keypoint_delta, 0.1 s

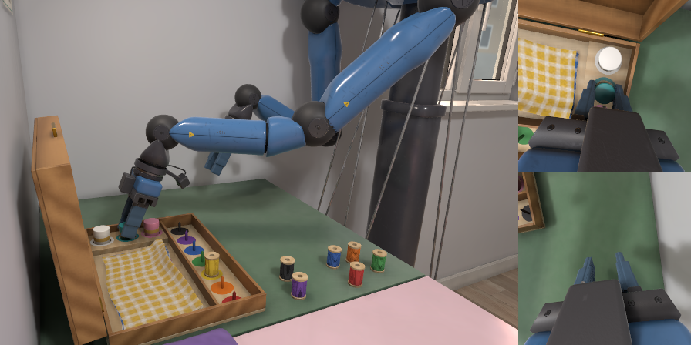R -116 313 1077, -40 89 -21, -47 0 88, 38. L -267 372 778, -33 93 -18, -47 0 89, 32. Base. Camera 410, 1 29 96, 100 -5 0

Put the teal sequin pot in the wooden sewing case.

R500500500 L501502499494500512505501492 B500500500
